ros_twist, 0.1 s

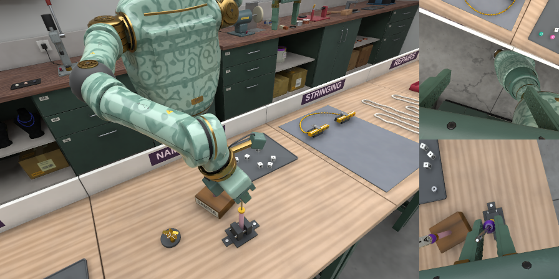R 620 -222 161, 6 42 -91, 99 -15 -1, 17. L 282 350 395, 0 0 -100, 0 -100 0, 110. Base. Camera 858 -472 564, -65 48 -59, 63 78 -7

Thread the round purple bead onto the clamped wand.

right_twist: {linear: {x: 0.000, y: 0.000, z: -0.100}, angular: {x: 0.00, y: 0.00, z: 0.00}}
right_gripper: {position: 0.014}
left_twist: {linear: {x: 0.000, y: 0.000, z: 0.000}, angular: {x: 0.00, y: 0.00, z: 0.00}}
left_gripper: {position: 0.110}
cmd_vel: {linear: {x: 0.000, y: 0.000}, angular: {z: 0.00}}
